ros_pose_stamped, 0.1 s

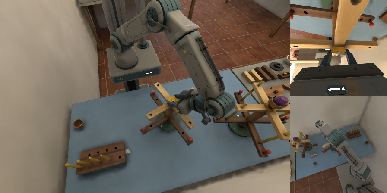R 489 169 269, -62 -35 -71, 50 -87 0, 45. Base. Camera 767 -11 799, -53 9 -84, 24 97 -5
pose: {position: {x: 0.4893, y: 0.1687, z: 0.2686}, orientation: {x: 0.892, y: 0.239, z: -0.371, w: 0.097}}
gripper: {position: 0.0448}
base: {forward: 0.0000, left: 0.0000, turn_left: 0.000}

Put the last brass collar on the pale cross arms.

pose: {position: {x: 0.4893, y: 0.1689, z: 0.2654}, orientation: {x: 0.892, y: 0.239, z: -0.371, w: 0.097}}
gripper: {position: 0.0348}
base: {forward: 0.0000, left: 0.0001, turn_left: 0.000}
